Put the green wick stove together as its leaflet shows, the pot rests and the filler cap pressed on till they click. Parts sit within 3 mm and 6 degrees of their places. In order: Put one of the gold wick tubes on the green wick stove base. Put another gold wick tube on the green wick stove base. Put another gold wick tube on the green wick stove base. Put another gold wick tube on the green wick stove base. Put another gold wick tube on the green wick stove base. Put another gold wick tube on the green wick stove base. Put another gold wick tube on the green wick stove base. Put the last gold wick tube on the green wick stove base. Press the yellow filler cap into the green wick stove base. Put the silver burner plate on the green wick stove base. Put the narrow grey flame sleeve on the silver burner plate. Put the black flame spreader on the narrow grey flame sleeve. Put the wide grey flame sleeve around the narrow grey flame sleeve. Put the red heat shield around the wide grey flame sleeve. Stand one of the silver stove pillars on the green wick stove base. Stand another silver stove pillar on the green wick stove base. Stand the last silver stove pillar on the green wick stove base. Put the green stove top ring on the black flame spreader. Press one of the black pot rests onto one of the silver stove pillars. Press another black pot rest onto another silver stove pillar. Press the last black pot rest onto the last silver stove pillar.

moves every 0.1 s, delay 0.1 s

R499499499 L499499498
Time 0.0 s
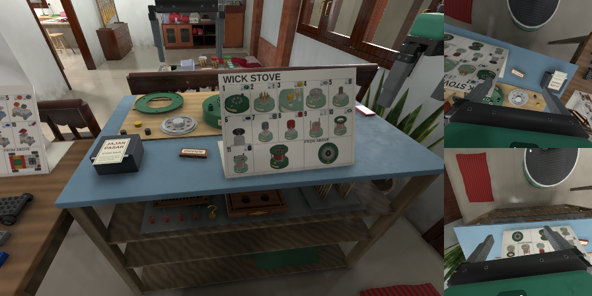C538 R585541334500600499402500479110e647526279 L485529365500600500402500479110e430492292 E487538

R499498499 L499498499
R499494498e500495501 L499494499e502497502
R499489498e500490501 L499489498e501491502
R499484498e500485501 L499484498e501486502
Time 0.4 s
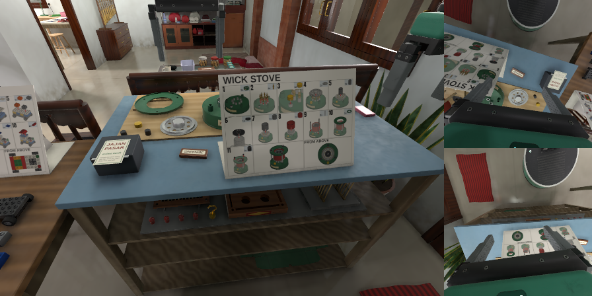C538 R585541333500600499402500479110e647526278 L485529365499600500402499479110e430492291 E487538

R499480499e500481501 L499481498e502483502
R500476499e499478501 L499477499e503481502
R499473499e498476501 L499473499e504480502
R499473498e499476501 L499473498e504480502
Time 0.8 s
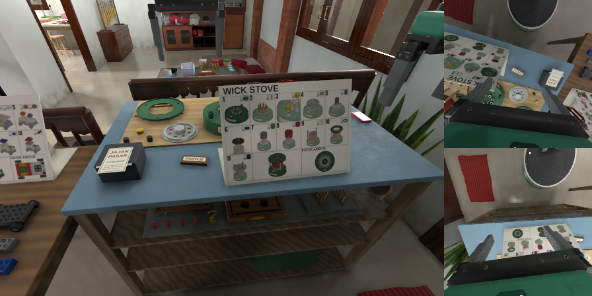C538 R585540334500600499402500479110e647527279 L485527365500600500402499479110e430493292 E487538

R499476498e499478501 L499477498e502480502
R499477499e499478501 L499477498e502481502
R499479499e500479501 L499479499e502481502
R499478499e500479500 L499479499e502481502
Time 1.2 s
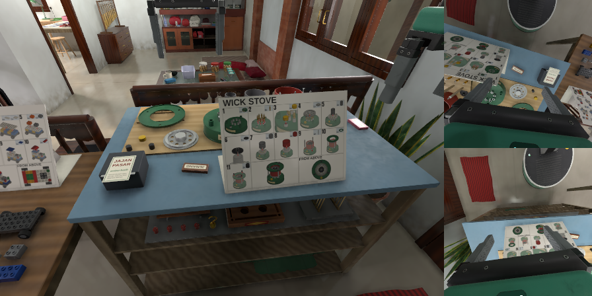C538 R585539334500600499402500479110e647526279 L485527365500600500402499479110e430492291 E487538

R499477498e500479501 L499478498e502481502
R499478498e500479501 L499478498e502481502
R499479498e500479501 L499478498e502481502
R499479499e500479500 L499479499e502481502
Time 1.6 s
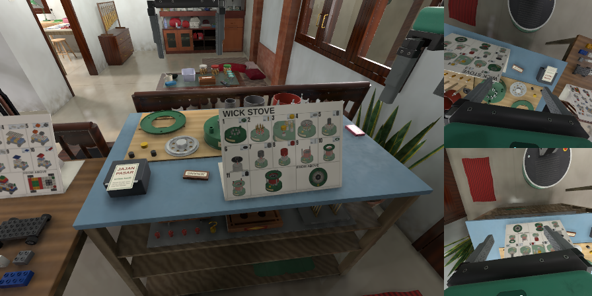C538 R585539333500600499402500479110e647526279 L485527365499600500402499479110e430492291 E487538

R499478499e500479501 L499479499e502481502
R499477499e500478501 L499478498e502480502
R499477498e500478501 L499477498e502480502
R499476498e499478501 L499476498e502480502
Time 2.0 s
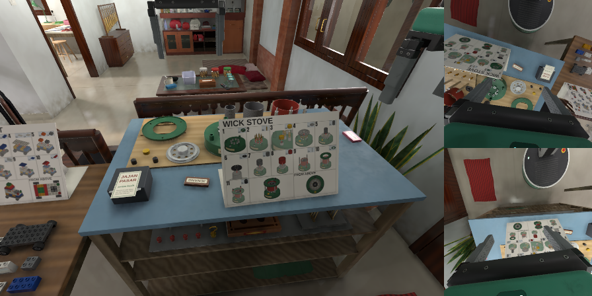C538 R585540334500600499402500479110e647526279 L485527365499600500402499479110e430492291 E487538

R499477498e500478501 L499478498e502480502
R499478499e500478500 L499478498e502480502
R499478499e500478501 L499477498e502481502
R499477498e499478501 L499477498e503481502
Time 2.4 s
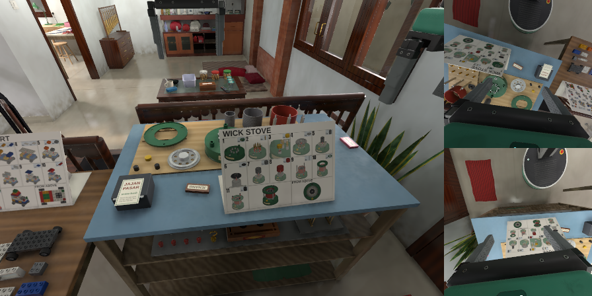C538 R585540334500600499402500479110e647526278 L485527364499600500402499479110e430492291 E487538

R499478498e500480501 L499479499e502481502
R499480498e500480501 L499480499e502481502
R499482499e501481500 L499483498e500481502
R499486499e501484500 L499487498e500484502
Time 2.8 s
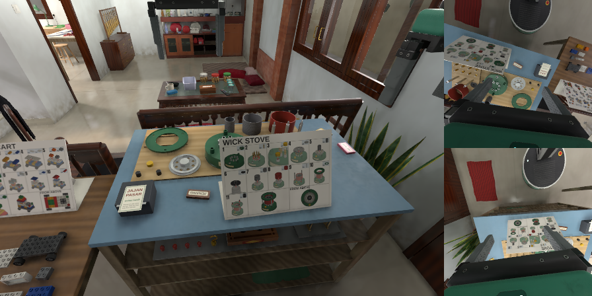C538 R585540334500600499402500479110e647526278 L485528365499600500402499479110e430492291 E487538

R499491498 L499491498e501491502
hold
hold
hold
